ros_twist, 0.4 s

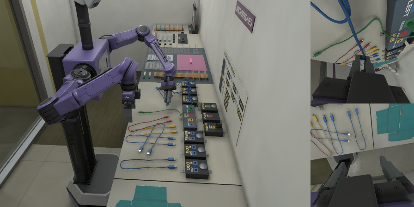R 346 -429 330, 0 0 -100, 0 -100 0, 94. L 504 46 99, -4 -66 -75, 81 -45 36, 15. Base. Camera 508 -1311 951, -5 84 -54, 100 6 0

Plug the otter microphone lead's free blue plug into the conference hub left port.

right_twist: {linear: {x: 0.000, y: 0.000, z: 0.000}, angular: {x: 0.00, y: 0.00, z: 0.00}}
right_gripper: {position: 0.094}
left_twist: {linear: {x: 0.092, y: 0.029, z: 0.008}, angular: {x: 0.76, y: -0.92, z: -0.61}}
left_gripper: {position: 0.000}
cmd_vel: {linear: {x: 0.000, y: 0.000}, angular: {z: 0.000}}
